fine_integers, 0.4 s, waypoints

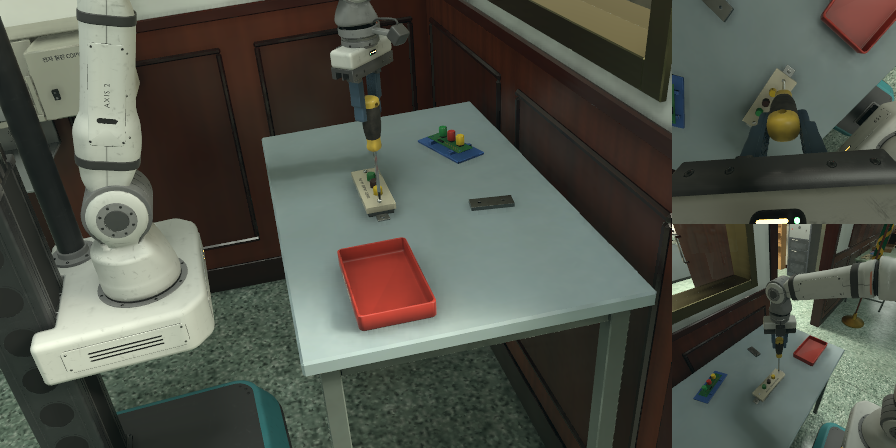R 517 -7 969, 1 0 -100, -81 -58 0, 31. Base. Camera 240 -1089 1414, 15 84 -51, 96 -24 -12
51687,-689,96926,27946,-14335,110,3094,0,0,0

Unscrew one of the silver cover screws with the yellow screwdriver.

52096,-597,96828,18436,-25459,79,2175,-5,0,0
